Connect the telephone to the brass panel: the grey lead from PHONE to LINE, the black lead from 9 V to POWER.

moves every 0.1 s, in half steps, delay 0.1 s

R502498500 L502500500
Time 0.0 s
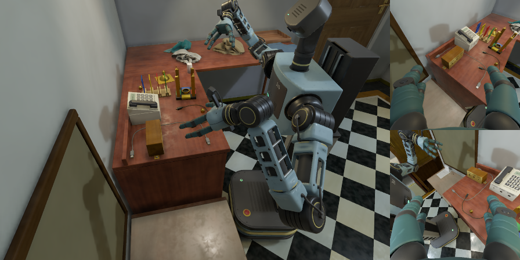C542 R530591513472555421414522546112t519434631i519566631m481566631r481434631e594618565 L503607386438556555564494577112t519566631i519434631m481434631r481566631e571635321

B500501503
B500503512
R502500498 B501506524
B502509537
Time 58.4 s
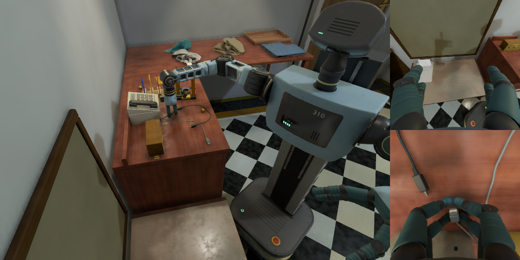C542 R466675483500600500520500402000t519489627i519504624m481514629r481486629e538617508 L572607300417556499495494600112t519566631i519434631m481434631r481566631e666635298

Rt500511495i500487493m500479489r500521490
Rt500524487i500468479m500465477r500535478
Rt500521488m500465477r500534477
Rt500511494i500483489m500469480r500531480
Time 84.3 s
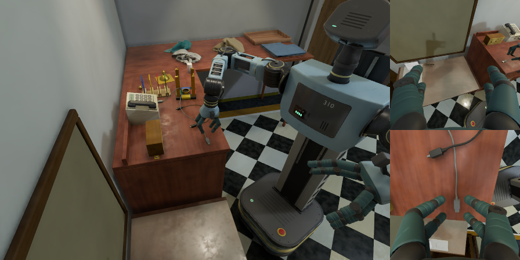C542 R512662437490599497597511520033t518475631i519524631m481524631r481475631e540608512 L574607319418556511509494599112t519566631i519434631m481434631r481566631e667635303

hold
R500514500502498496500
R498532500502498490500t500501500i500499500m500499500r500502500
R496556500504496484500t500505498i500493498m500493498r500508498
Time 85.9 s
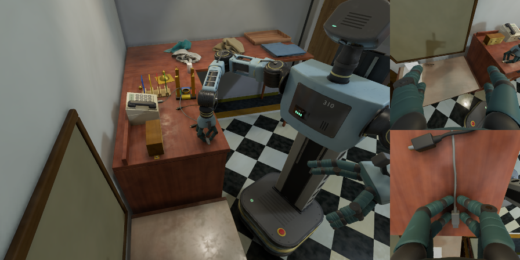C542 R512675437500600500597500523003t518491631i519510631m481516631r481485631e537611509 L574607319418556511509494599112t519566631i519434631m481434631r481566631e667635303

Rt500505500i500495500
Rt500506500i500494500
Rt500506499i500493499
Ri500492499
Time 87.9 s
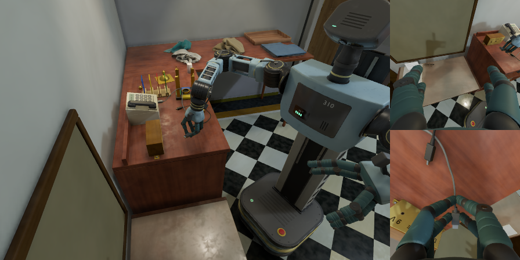C542 R492663433479598493576512436000t518498631i519507632m481514631r481489631e535610507 L574607319418556511509494599112t519566631i519434631m481434631r481566631e667635303

R436512510497578474500
R440512510499568476500
R446510508501556478500
R454508507502542484500
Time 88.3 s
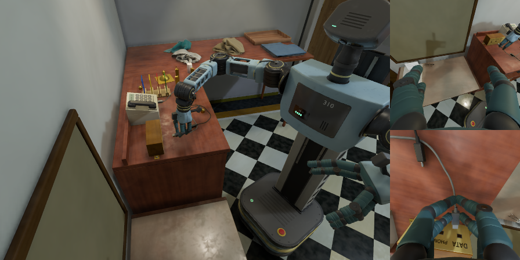C542 R482665435491600498542502409000t518498631i519507632m481514631r481489631e530611499 L574607319418556511509494599112t519566631i519434631m481434631r481566631e667635303

R464506505502530488500
R476504503502520494500
R486502502
R492500502
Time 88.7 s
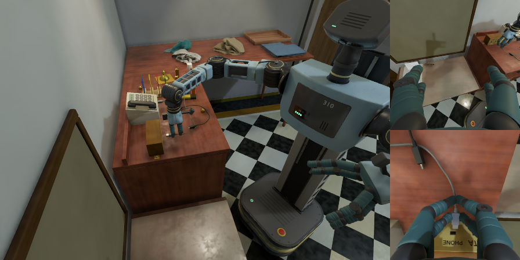C542 R475666435499600500523500403000t518498631i519507632m481514631r481489631e526612493 L574607319418556511509494599112t519566631i519434631m481434631r481566631e667635303

hold
R500498500
hold
hold
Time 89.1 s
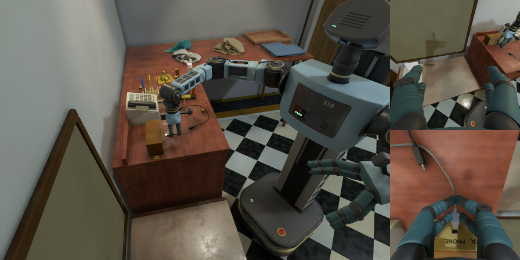C542 R474667435499600500521500402000t518498631i519507632m481514631r481489631e526612492 L574607319418556511509494599112t519566631i519434631m481434631r481566631e667635303

hold
hold
R492498502500498494500
R484500502500496490500
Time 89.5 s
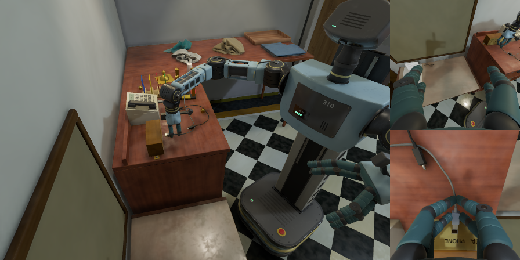C542 R474667435499600500521500402000t518498631i519507632m481514631r481489631e526612492 L574607319418556511509494599112t519566631i519434631m481434631r481566631e667635303

R478500499500496490500
R478500497
R478498497
R478496495
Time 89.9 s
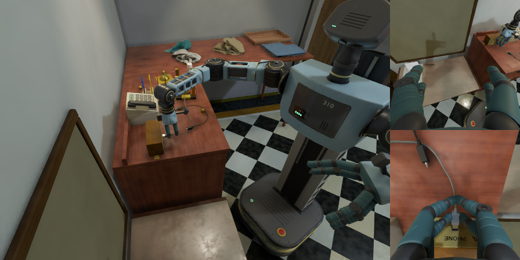C542 R470667435504600500523499403000t518498631i519507632m481514631r481489631e524612488 L574607319418556511509494599112t519566631i519434631m481434631r481566631e667635303

R478498497
R478498495
R482500497
hold
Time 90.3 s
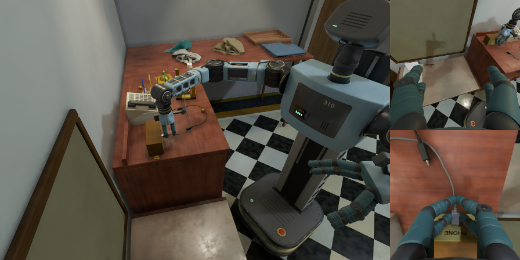C542 R468666435505600501523499403000t518498631i519507632m481514631r481489631e523612485 L575607319418556511509494599112t519566631i519434631m481434631r481566631e667635303

R496502500
R504500502
R506500502
R506500502
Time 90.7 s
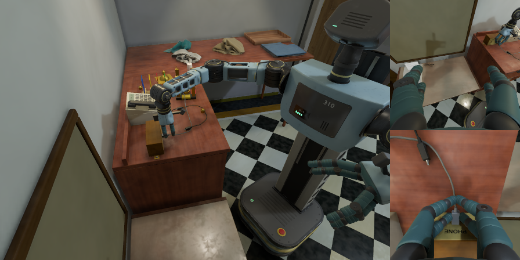C542 R467666434504600501523500403000t518498631i519507632m481514631r481489631e522612484 L574607319418556511509494599112t519566631i519434631m481434631r481566631e667635303

hold
hold
hold
R500498500
R496498498t500528480i500458465r500539471
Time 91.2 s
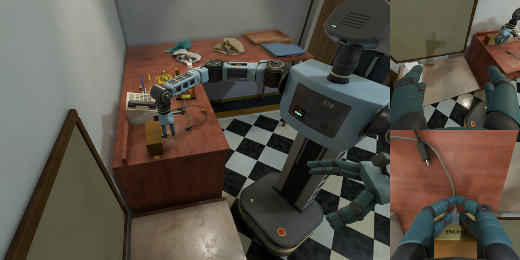C542 R467666435504600500523499403000t518498631i519507632m481514631r481489631e523612485 L574607319418556511509494599112t519566631i519434631m481434631r481566631e667635303

Rt500518487i500469477m500469481r500530481
R500498500t500497497i500494493m500490495r500508495
Rt500482500i500513498m500507500r500491500
Rt500490501i500508500m500499500r500499500
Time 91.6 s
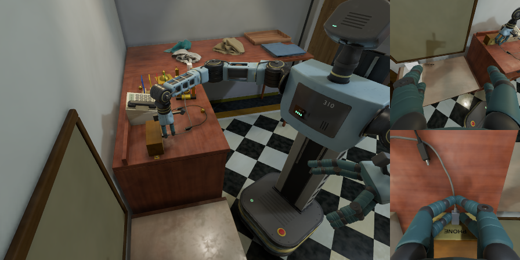C542 R467666434504600501523500403000t518494630i519506630m481514631r481487631e522612484 L574607319418556511509494599112t519566631i519434631m481434631r481566631e667635303

R504490502t500485502i500516502m500509501r500489501
R510482506t500491501i500511501
R526466517500496506500r500493500
R541456531498490512500r500497500
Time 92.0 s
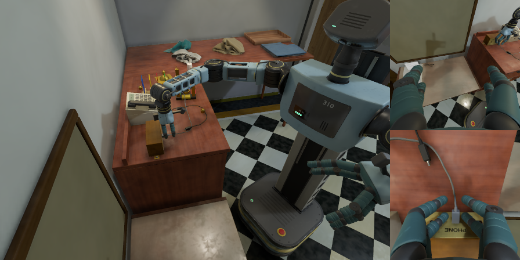C542 R468665435504600501523500403026t518478631i519521631m481522631r481478631e523612485 L574607319418556511509494599112t519566631i519434631m481434631r481566631e667635303

R566452554497484522500
R586456573497478528500
R602474583499474528500
R606494585501472522500
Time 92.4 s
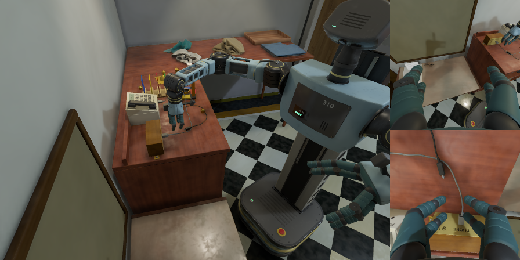C542 R477658443491600499531502405030t518477631i519523631m481524631r481477631e529609499 L574607319418556511509494599112t519566631i519434631m481434631r481566631e667635303

R594514575504474510500
R574526560504480502500
R549530539504486496500
R527526523
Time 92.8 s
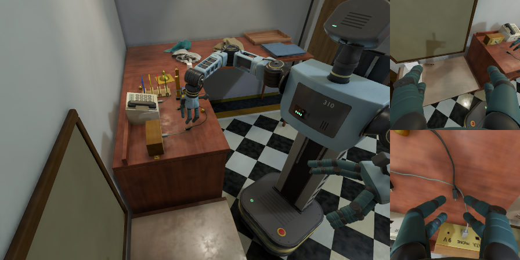C542 R491660455484599499543506410030t518477631i519523631m481524631r481477631e544607516 L574607319418556511509494599112t519566631i519434631m481434631r481566631e667635303

R514516508
hold
hold
hold
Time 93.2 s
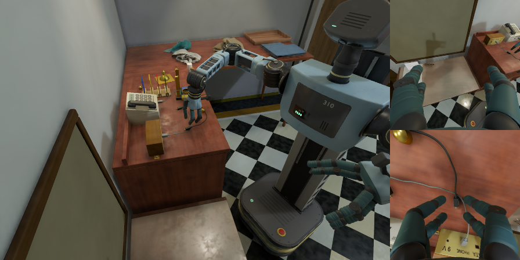C542 R493663457486599499546506411030t518477631i519523631m481524631r481477631e547606518 L574607319418556511509494599112t519566631i519434631m481434631r481566631e667635303

hold
R502512502500498492500t500506500i500495500m500494500r500505500
R502528502500496486500
R500552502501496478500i500495500r500505500
R500566502501494476500t500507498i500491498m500490497r500510498
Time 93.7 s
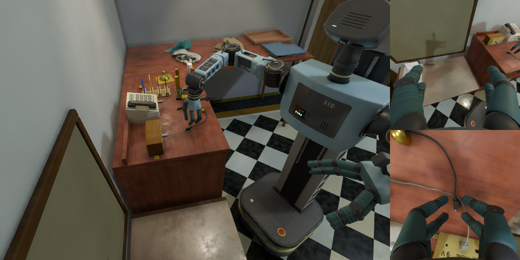C542 R493665457490600499547504412022t518481631i519520631m481519631r481480631e546607518 L574607319418556511509494599112t519566631i519434631m481434631r481566631e667635303

R500558502501496482500t500505500i500496500m500495500r500504500
R502540502t500505500i500496500m500495500r500504500
R502520502t500504501i500497501m500497501r500503501
R504510500t500505500i500496500m500496500r500504500
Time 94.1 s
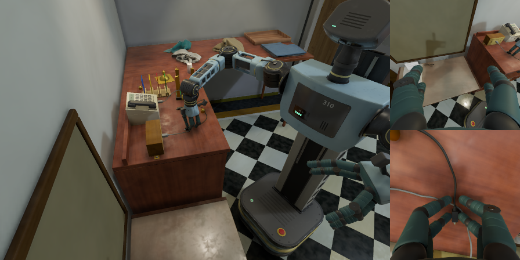C542 R493674457500600500549500413011t518487631i519514631m481513631r481486631e543608515 L574607319418556511509494599112t519566631i519434631m481434631r481566631e667635303

Rt500505500i500496500m500501500r500499500
R502506502t500506500i500495500m500501500r500499500
R502506502t500505500
Rt500506500i500496501
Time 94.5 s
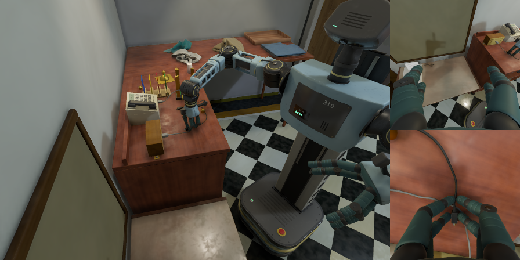C542 R493675457500600499549500413000t518493631i519510631m481513631r481485631e543609515 L574607319418556511509494599112t519566631i519434631m481434631r481566631e667635303

Rt500506499i500495500
Ri500494500
Ri500493499
Rt500504499i500492499
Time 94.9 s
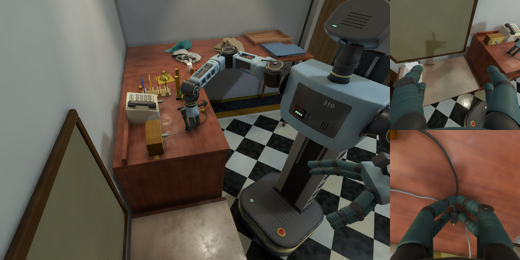C542 R493675457500600499549500413000t518496632i519509633m481513630r481485631e543609515 L574607319418556511509494599112t519566631i519434631m481434631r481566631e667635303

Rt500510496i500486494m500491497r500512496
Rt500521488i500470482m500475487r500528486
Rt500530479i500459466m500463474r500540472
Rt500531477i500457463m500461471r500540470
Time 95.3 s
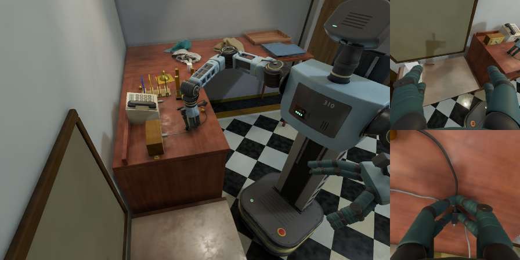C542 R494675457500600499549500413000t518497632i519507633m481512630r481488631e543609515 L574607318418556511509494599112t519566631i519434631m481434631r481566631e667635303

hold
hold
R502498504
R502490504
R506472508500500504500
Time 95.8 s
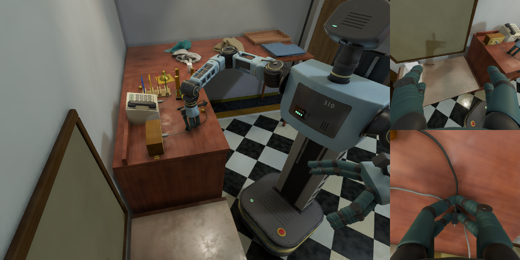C542 R494675457500600500549500413000t518498631i519507632m481511630r481489630e543609515 L574607318418556511509494599112t519566631i519434631m481434631r481566631e667635303

R512450512500502508500
R521424521502502516500
R529404529501504522500
R537390539501504526500e571482546
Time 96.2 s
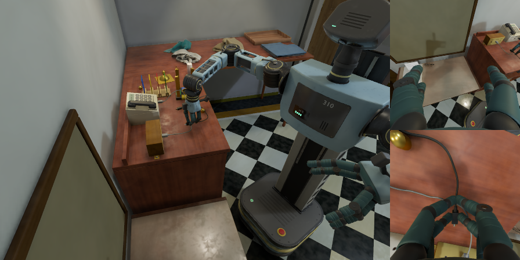C542 R495666459495600500548502412000t518498631i519507632m481511630r481489630e546607518 L574607319418556511509494599112t519566631i519434631m481434631r481566631e667635303

R543382547501506526500e579488544
R544376553501508522500
R540374555504508516500
R525376549504508510500
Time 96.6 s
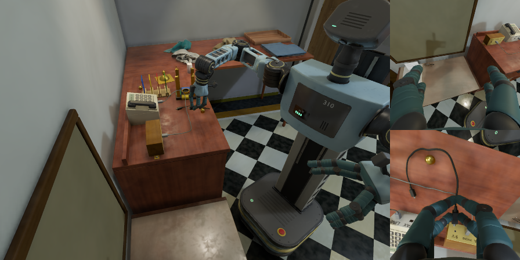C542 R501647467480598500544509411000t518498631i519507632m481511630r481489630e558604525 L574607319418556511509494599112t519566631i519434631m481434631r481566631e667635303

R505382538502508508500
R475398519500508510500
R448416502500508516500
R423442480497508522500
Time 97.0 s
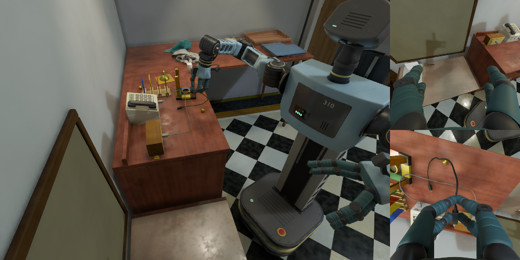C542 R501629472475597502540512409000t518498631i519507632m481511630r481489630e561604526 L574607319418556511509494599112t519566631i519434631m481434631r481566631e667635303

R405470461495508526500
R402504447493508524500
R408536441491508518500
R424566442492508508500
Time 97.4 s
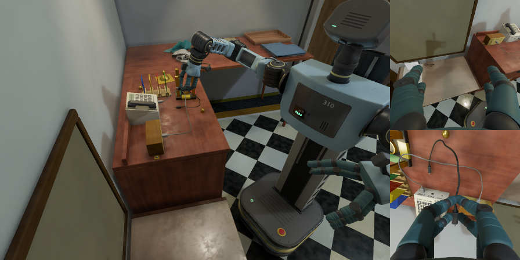C542 R486625466463593501534514407000t518498631i519507632m481511630r481489630e552603521 L574607319418556511509494599112t519566631i519434631m481434631r481566631e667635303

R442592444492506496500
R459612449493506482500
R471624453495506470500
R477628457497506460500
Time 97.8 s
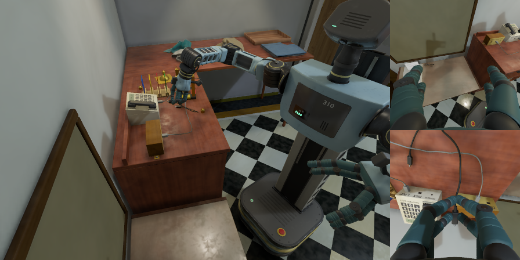C542 R476639457467594499531509405000t518498631i519507632m481511630r481489630e544605516 L574607319418556511509494599112t519566631i519434631m481434631r481566631e667635303

R481622461499506456500e438524438
R479608465501504458500
R479588469503504464500
R483566477503502474500
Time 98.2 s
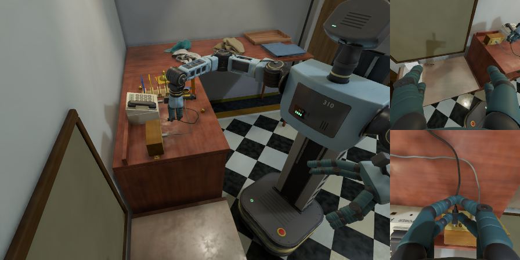C542 R473658451490600499529502404000t518498631i519507632m481511630r481489630e534609506 L574607319418556511509494599112t519566631i519434631m481434631r481566631e667635303

R484546484503502482500
R490526490
R492512494
R496504498
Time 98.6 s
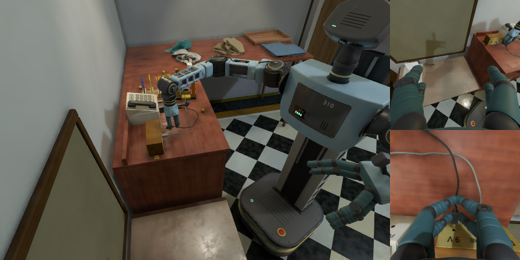C542 R471666448501600501528500404000t518498631i519507632m481511630r481489630e529612498 L574607319418556511509494599112t519566631i519434631m481434631r481566631e667635303

hold
hold
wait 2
R492498500500504498500
R482498497502508496500
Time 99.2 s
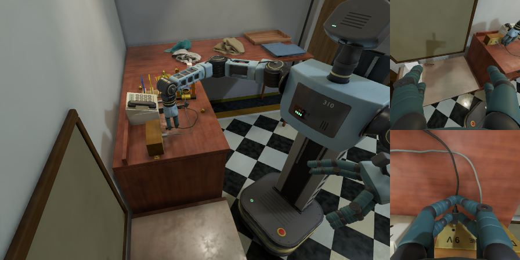C542 R470666448501600501528501404000t518498631i519507632m481511630r481489630e528612497 L574607319418556511509494599112t519566631i519434631m481434631r481566631e667635303

R476498495
R474498495500504496500
R476498495
R476498495500500500500
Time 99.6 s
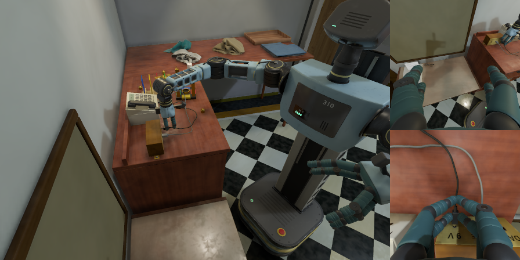C542 R466666448503600501525501403000t518498631i519507632m481511630r481489630e526613493 L574607319418556511509494599112t519566631i519434631m481434631r481566631e667635303

hold
hold
R492502500
R502500502
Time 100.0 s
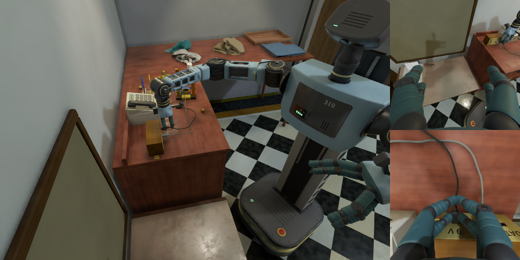C542 R464666447504600502525500403000t518498631i519507632m481511630r481489630e525613490 L575607319418556511509494599112t519566631i519434631m481434631r481566631e667635303

R506500502
R506500502
hold
hold
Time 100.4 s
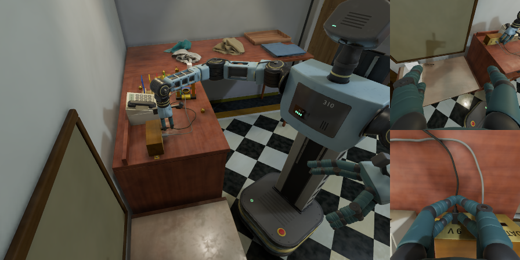C542 R464666447503600502525501403000t518498631i519507632m481511630r481489630e525613491 L574607319418556511509494599112t519566631i519434631m481434631r481566631e667635303

hold
R500498500
R496498498t501528479i500458464m500462472r500538471
Rt501518487i500468477m500471482r500529481
R500498500t500497497i500493493m500492496r500508495
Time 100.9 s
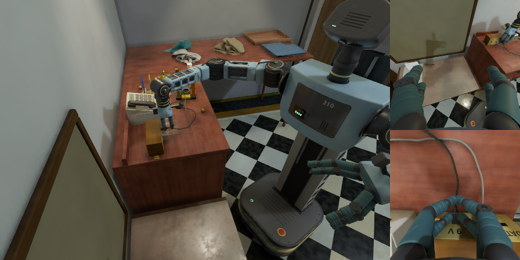C542 R464666447504600502525501403000t518498631i519507632m481511630r481489630e525613491 L574607319418556511509494599112t519566631i519434631m481434631r481566631e667635303

Rt500482500i500513498m500509500r500491500
Rt500491501i500507500m500501501r500499501
R504490502t500484501i500517501m500512501r500488501
R508478502500500502500i500511501m500509501r500491501
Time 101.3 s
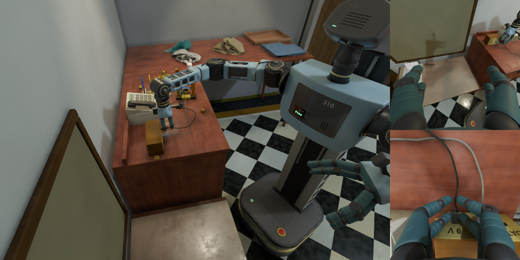C542 R464666447504600502525501403010t519486631i519512630m481515630r481485630e525613490 L574607319418556511509494599112t519566631i519434631m481434631r481566631e667635303

R520454507498502510500
R534432511497504520500m500503500r500497500
R547410519495506536500
R561398526494508554500
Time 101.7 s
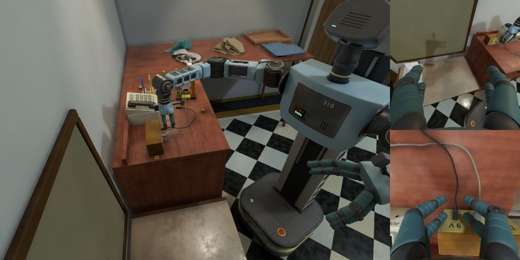C542 R466661448499600501524501403030t519476631i519523631m481524631r481477631e527611495 L574607319418556511509494599112t519566631i519434631m481434631r481566631e667635303

R567394530492508570500
R573396534492508578500
R577396538492508574500
R579396542492510564500
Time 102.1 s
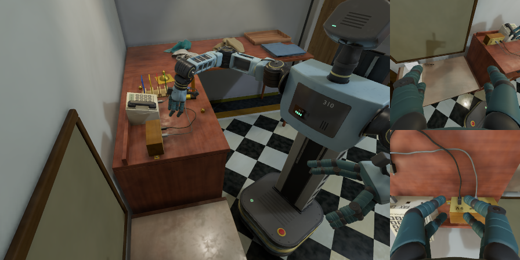C542 R475644452465594498519505402031t519476631i519523631m481524631r481476631e540606513 L574607319418556511509494599112t519566631i519434631m481434631r481566631e667635303

R581392552497512540500e596488559
R582392564499516518500e575496538
R582400580504518498500e557506528
R577416596506518486500
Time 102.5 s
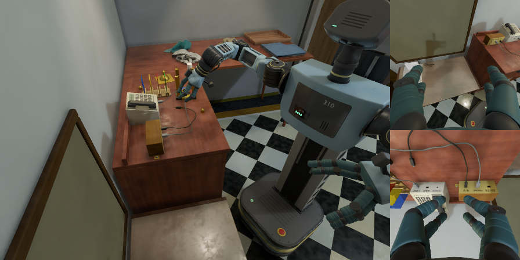C542 R487627460440580498511506401031t519476631i519523631m481524631r481476631e557603524 L574607319418556511509494599112t519566631i519434631m481434631r481566631e667635303

R567446612509520482500
R552480622511520482500
R528526621512522490500
R505566614512520498500
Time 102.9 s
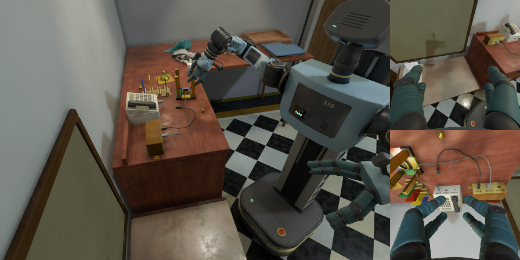C542 R498617477446584508501509400031t519476631i519523631m481524631r481476631e568604528 L574607319418556511509494599112t519566631i519434631m481434631r481566631e667635303

R481598595508518504500e582508512
R464618577504516504500e554504506
R450626559496514492500e506504500
R443628544489512476500
